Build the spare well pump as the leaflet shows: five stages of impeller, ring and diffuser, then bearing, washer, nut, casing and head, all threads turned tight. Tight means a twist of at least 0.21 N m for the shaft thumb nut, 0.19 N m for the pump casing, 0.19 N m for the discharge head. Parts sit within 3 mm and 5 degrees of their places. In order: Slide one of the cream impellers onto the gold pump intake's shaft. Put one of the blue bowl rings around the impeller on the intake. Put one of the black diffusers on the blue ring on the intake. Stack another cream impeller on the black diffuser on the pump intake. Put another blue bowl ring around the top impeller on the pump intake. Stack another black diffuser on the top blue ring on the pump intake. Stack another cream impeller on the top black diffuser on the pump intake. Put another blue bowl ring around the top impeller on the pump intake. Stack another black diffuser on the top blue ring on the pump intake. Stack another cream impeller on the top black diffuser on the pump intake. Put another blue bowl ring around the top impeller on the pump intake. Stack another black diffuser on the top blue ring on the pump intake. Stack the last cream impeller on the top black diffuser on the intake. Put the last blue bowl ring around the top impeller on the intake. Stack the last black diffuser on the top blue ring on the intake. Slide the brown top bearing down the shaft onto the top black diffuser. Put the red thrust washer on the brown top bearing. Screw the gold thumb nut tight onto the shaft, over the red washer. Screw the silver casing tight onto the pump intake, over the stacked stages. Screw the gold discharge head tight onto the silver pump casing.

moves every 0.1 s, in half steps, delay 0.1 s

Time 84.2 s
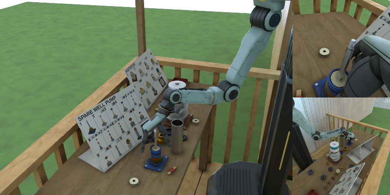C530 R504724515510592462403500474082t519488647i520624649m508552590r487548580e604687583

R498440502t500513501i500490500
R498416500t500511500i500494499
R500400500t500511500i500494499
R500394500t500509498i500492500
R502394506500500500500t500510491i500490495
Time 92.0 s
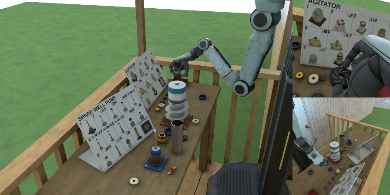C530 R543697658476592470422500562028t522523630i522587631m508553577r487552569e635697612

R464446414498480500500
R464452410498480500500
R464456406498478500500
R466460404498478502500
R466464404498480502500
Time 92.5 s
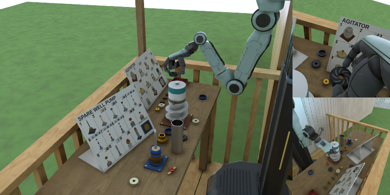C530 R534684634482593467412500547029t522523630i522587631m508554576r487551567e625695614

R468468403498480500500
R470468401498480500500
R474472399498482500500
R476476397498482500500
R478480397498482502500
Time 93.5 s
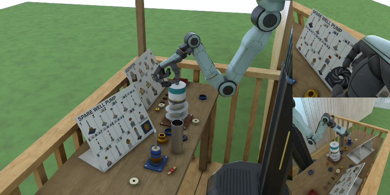C530 R521672578494592462401500515029t522523630i522587631m508554576r487551567e606690602

R474502397498482502500
R474506399498482502500
R472512399498480500500
R470514399498480502500
R470520399498482502500
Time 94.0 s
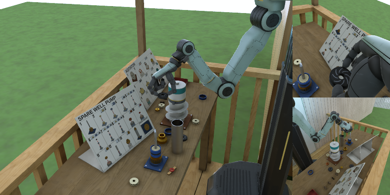C530 R514674546503592461400501495029t522523630i522587631m508554576r487551567e599686589

R468524401500482502500
R468528403500482502500
R470536407498482502500
R474552417498484502500
R479562433498488502500
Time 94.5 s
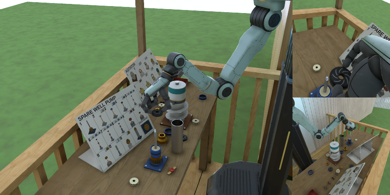C530 R507682522509592463402501479029t522523630i522587631m508554576r487551567e595682581

R486558459498494502500
R493546484498498502500
R498526498
hold
hold
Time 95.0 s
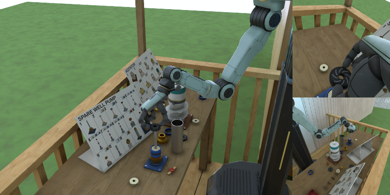C530 R504694515510592462403500474029t522523630i522587631m508554576r487551567e596682579

hold
hold
R500504502
R500508502
R500510502
R500508500
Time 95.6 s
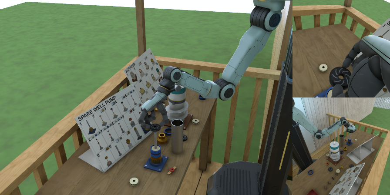C530 R504695515510592462403500475029t522523630i522587631m508554576r487551567e596683580

R500508500
R502510500
R502510500
R500508500
R498508500
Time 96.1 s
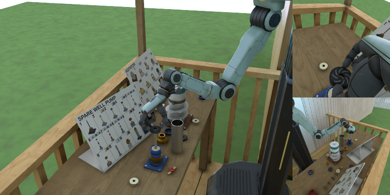C530 R504698515510592462403500475029t522523630i522587631m508554576r487551567e598683580

R500508500
R500508500
R500508500t501508497i500493499
R500510500
R500510500
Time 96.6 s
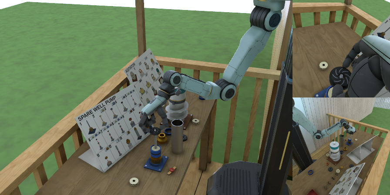C530 R504700515510592462403500475029t522523630i522588631m508554576r487551567e598684580

R500500500
R500496500
hold
hold
hold
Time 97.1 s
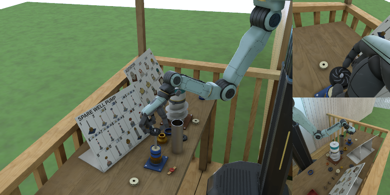C530 R504700515510592462403500475028t522524630i522588632m508554576r487551567e598684580

hold
R500496500
R500492500
hold
hold
hold
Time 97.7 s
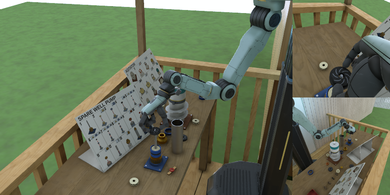C530 R504699515510592462403500475028t522524630i522588632m508554576r487551567e598684580

R502500500500500504500
R504500502500500510500
R504500502500500510500
R502504500
R500508500
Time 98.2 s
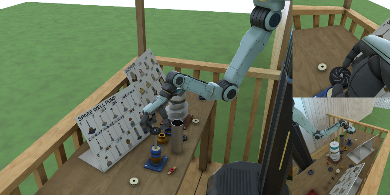C530 R504699515505592462403495475028t522524630i522588632m508554576r487551567e601685581

R500510500t500507499i501492497
R500506500
R500502500
hold
hold
R500512500
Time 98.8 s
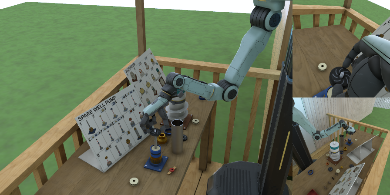C530 R504701515505592462403495475029t522523630i522588631m508554576r487551567e601686581

R500526502
R500546502
R500558500
R500566500
R500564500t501509496i502490497
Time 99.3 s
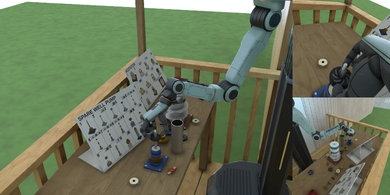C530 R504710515505592462403495475028t522524630i522588631m508554576r487551567e604687582

R502552500
R500536500500500502500
R500524500
R502516500
R500508500
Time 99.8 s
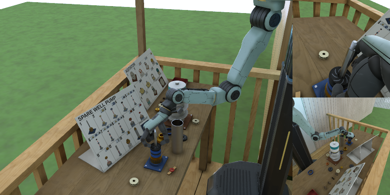C530 R504723515505592462404495474028t523524629i522588632m508554576r487551567e606689584

hold
hold
R500500500
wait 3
Rt500505499i501493498
Rt500501500i500499500
Rt500499500i500500501
Ri500501502
Rt500498500i500502503
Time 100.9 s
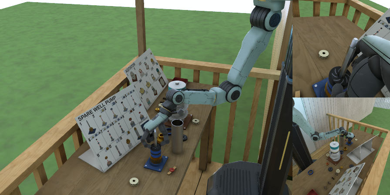C530 R504723515505592462403494474029t523524629i522588633m508554576r487551567e607689584

Ri499502504
Rt500498501i499502503
Ri499501502
R500494500
R500478500t499499502i500500499m500499502r500499502
R500452498t498499503m500499505r500498505
R500424500i500500497m500498508r500497507
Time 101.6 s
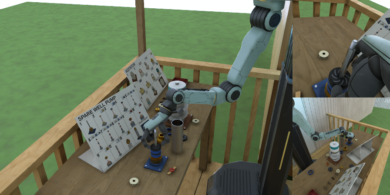C530 R504721515505592462403494475033t523521630i521592637m508554577r487551568e606689584

R500404500m500499508r500498507
R500396500i500501499m500500507r500499506
R502394502502502498500r500500505
R506392508500506498500m500500503
R513402519500512498500
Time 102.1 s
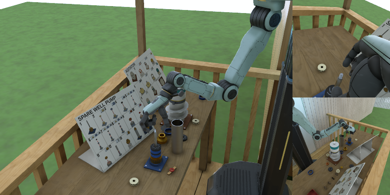C530 R505696515504593462403494476033t521520633i521592634m508552588r487548578e600685581

R525424535500524498500
R536452546500532498500
R542488552502534498500
R542514552502536498500
R542530552500536498500
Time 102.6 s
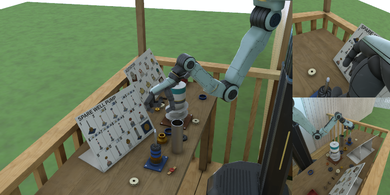C530 R512680525496592462400495499033t521520633i521592635m508552589r487548579e603686580

R544538554500536498500
R548540554500538498500
R552540552502538498500
R552540550502536498500
R554540550500536498500
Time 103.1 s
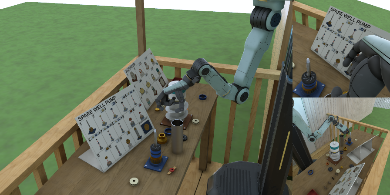C530 R524689539483592465406496533033t521520633i521592635m508552589r487548579e620694587

R556540550500538498500
R560540551502538498500
R562538549502538498500
R562538549500536498500
R562538549500536498500
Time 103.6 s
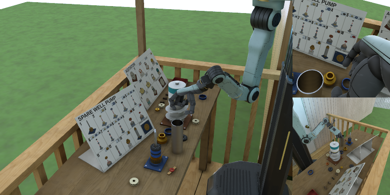C530 R539699553473592472423497564033t521520633i521592635m508552589r487548579e637698595

R558540551500538498500
R552538550500538498500
R548538552500538498500
R544538554500538498500
R538538554500536498500
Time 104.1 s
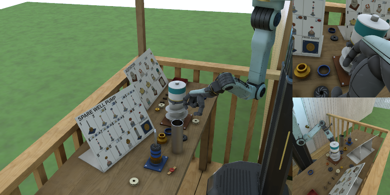C530 R555710569465592483453498588033t521520633i521592635m508552589r487548579e651698606

R532538555500536498500
R528540557500538498500
R522540557500538498500
R520540559500536498500
R518542557500536500500
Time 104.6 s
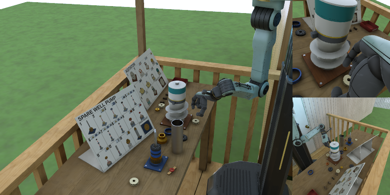C530 R562719583461592494483499599033t521520633i521592635m508552589r487548579e655698609

R516550555500536500500
R514562553500536500500
R512566543500528500500
R507556522500516500500
R504540506
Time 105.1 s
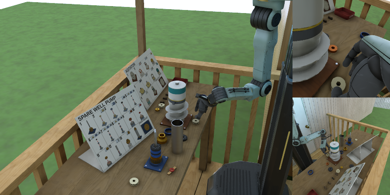C530 R566735598461592505515501599033t521520633i521592635m508552589r487548579e659697610

R500518500
hold
hold
R500508500t500501498i500499498
R500518500t501503498i500499500
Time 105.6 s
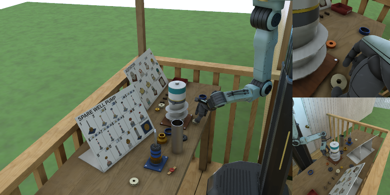C530 R566740599461592507518500598033t521520633i521592635m508552589r487548579e659697610

R500526500t500503499i500497499m500500499r500500499
R500528500t500501498i500499497m500501500r500500501
R500522500t500500501i500500499r500500501
R500514500t500503500i500498500m500500499r500500499
R500508500t500501499i500501500m500500501r500501500
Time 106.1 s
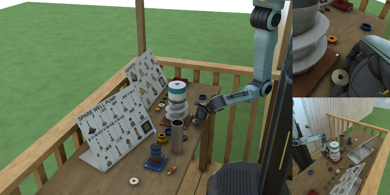C530 R566746599461592507518500598030t521522631i522590632m508553589r487548580e659697610

Rt500502499i500497498m500499500r500500499
Rt501504499i501495498m500500496r500500497
Rt501506499i501493498m500499496
Rt501499499i500501500m500500502r500500502
Rt500500499i500499500r500500503
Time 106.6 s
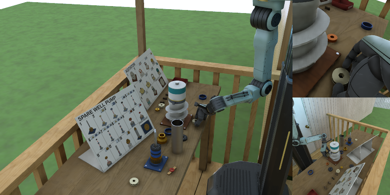C530 R566747599461592507517500598022t522528630i522585630m508552586r487549577e659697610

Rt500502499i500496500
Rt500504499
Rt500504500i500495500
Rt500501500i500499500
Rt501504499i501496499m500500498r500500498
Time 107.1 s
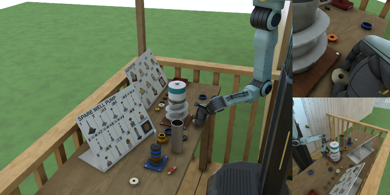C530 R566747599461592507517500598019t522529629i523582631m508552590r487549579e659697610

Rt501506497i501494497m500499496r500500496
R500498500t500507497i501493497
R500488500t500508497i501492497m500500496r500500496
R500476498m500500496r500500497
R496452490502496500500m500500496r500500497
R493432476502488500500m500500496r500501497
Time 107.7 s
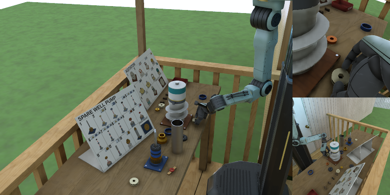C530 R566744599461592507517500598019t523529629i523582631m508552584r487549574e659697610

R488424455500478500500
R483428439500470500500m500500496r500501497
R479436431500466498500
R477442429500464500500m500501497r500501497
R473446429500464500500
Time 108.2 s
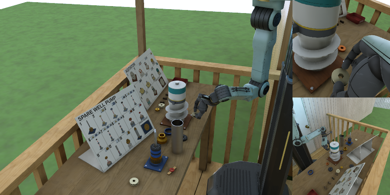C530 R562724584461592498492499600019t523529629i523582631m508552578r487550569e653698608

R467448431498464500500
R459448432498462500500m500501499r500501499
R451448434500462500500
R445448438500464500500
R436448441498464502500
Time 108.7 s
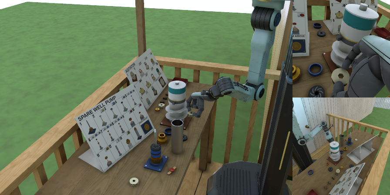C530 R553711566465593486461499592020t523529629i523582631m508554576r487551567e644698600

R430448443498466502500
R428448445498466502500
R428448445498466500500
R430446445498466500500
R432446443498464502500
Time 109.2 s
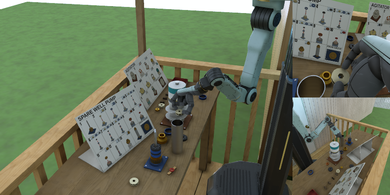C530 R534697550472593475433500575020t523529629i523582631m508554576r487552567e628696588

R434446441500464502500
R439446437500464502500
R441446435498464502500
R445450436498464500500
R449458436498464500500
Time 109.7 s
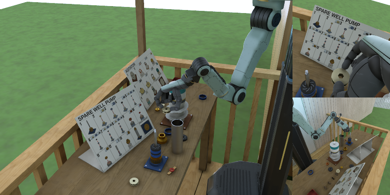C530 R517682533482593467412500548020t523529629i523582631m508554576r487552567e609688577

R451482436498464500500
R455514438498466500500
R466552454498476502500
R481578473498486502500
R494576490
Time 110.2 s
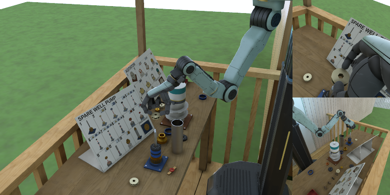C530 R505681516493593463402500518020t523529629i523582631m508554576r487552567e598681572

R500554498
R502528500
R502510500498500500500
hold
hold
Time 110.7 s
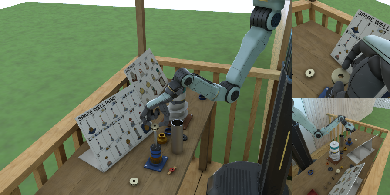C530 R504693514494592462401500516020t523529629i523582631m508554576r487552567e602684575

R500500502
R500504504496500502500
R502508506494500504500
R502508504496500504500
R500508502
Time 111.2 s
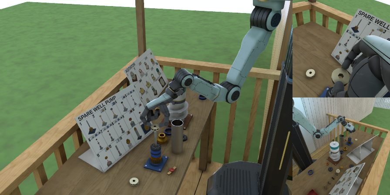C530 R504694515493591460401499516020t523529629i523582631m508554576r487552567e603685576

R500510500t499508498i502491497
R500512500
R500510500
R500508500
R500508500
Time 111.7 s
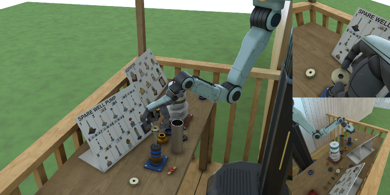C530 R504697515492591459401499516020t521529629i524582631m508554576r487552567e605686577

R500510500
R500508500
R500508500
R500510502
R500510502
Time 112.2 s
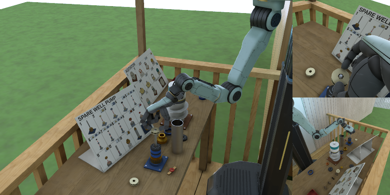C530 R504699515492591459401499516020t521529630i524582631m508554576r487552567e606687578

hold
hold
hold
R500510500
R500524500
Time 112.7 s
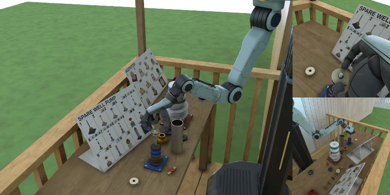C530 R504700515492591459401499516020t521529630i524582631m508554576r487552567e606687578

R502540500
R502552500
R500558500
R500556500t502508497
R502544500
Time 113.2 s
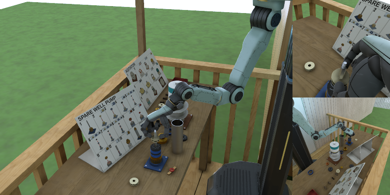C530 R504713515493591459401499515020t521529630i524582631m508554576r487552567e610689580

R502530500498500500500
R502520500
R500514500
R500508500
hold
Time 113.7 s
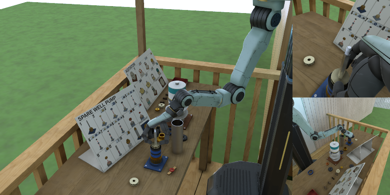C530 R504720515493591458401499515020t523529629i524582631m508554576r487552567e611690581

hold
Rt500507498i500493499
Rt501501507i498503510m500500502r500500501
Rt498485518i496522519m500499506r500499504
Rt496470519i496537516m500499510r500497507
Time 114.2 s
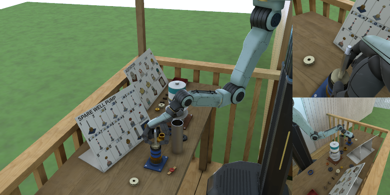C530 R504720515492591458401499515019t523529631i523581634m508554576r487552567e611690581

Rt496463510i499532506m500499510r500498509
Rt499474500m500500507r500498508
Rt500487498i501508498m500500504r500500506
Rt500495499r500500503
hold
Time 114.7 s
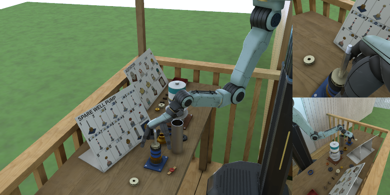C530 R504720515493591458401499515079t520489648i520622649m508552589r487548579e611690581

Ri500495501
R500486500t500504501i500490502
R500466500t500507501i500488501
R500438500t500510501i500489501
R500414500t500510500i500490500
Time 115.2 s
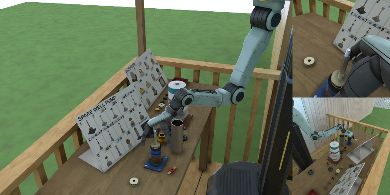C530 R504715515493591458401499516070t520493649i520613650m508552590r487549580e610689580

R498398500t500510500i500490500
R500394500t500510500i500490500
R504394506t500510500i500496500
R507398518t500506500i499500500
R516410541t500502500i500496500m500500499r500500499
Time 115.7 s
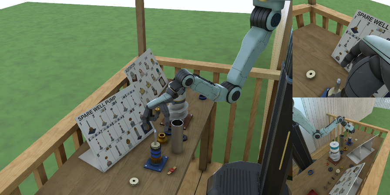C530 R505691516492591458401499516049t520508649i520600650m508552590r487549580e603685576

R527424563502502498500i500498500m499500500r500499500
R535444580502504498500t500503500i500498500r500499500
R538464590t500504500m500500501r500500501
R542480596500504498500i500496500m501500500r500501499
R542488598500504498500t499500500i500500499r500501500
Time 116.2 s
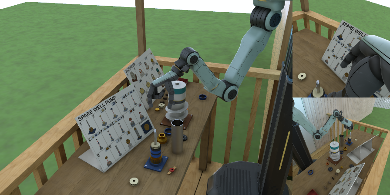C530 R513672536491591459402498518043t520513649i520597650m508552590r487548580e602686583

R540494598502504498500t500501500i500501500
R540498600502504498500
R540500600502504498500
R538502602502504498500
R534504602502504498500
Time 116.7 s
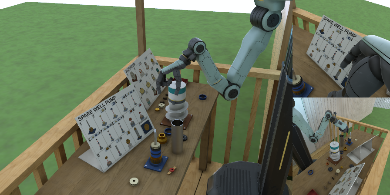C530 R523670560489591460403499523042t520514649i519598650m508552589r487549580e608691593

R532506601502504498500
R530506603502506500500
R530508603502506500500
R528512603502504498500
R526514603502506498500
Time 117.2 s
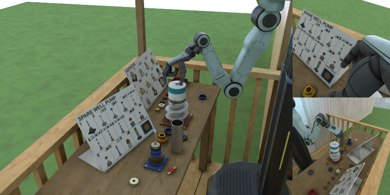C530 R532672588487591461404498527042t520514649i519598650m508552589r487549580e616694604

R528514601502506500500
R534516598502506500500
R540518596
R546520592502504498500
R550522590502506498500
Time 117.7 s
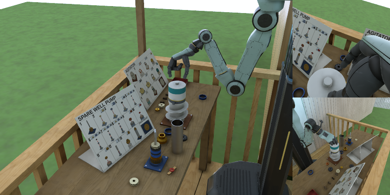C530 R541676616485591462405498531042t520514649i519598650m508552589r487549580e625696612

R554524586502506498500
R561524583502504498500
R565524579500504498500
R569526575500504498500
R571528573502504498500
